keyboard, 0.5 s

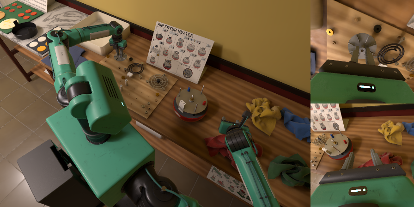R 356 786 467, 23 59 77, 96 0 -29, 52. L -241 940 1104, 0 100 1, 92 0 -40, 20. Base. Camera 1887, 1 81 58, 100 -1 0

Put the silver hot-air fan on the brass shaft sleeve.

L> d81 r43 s71 e2 x20
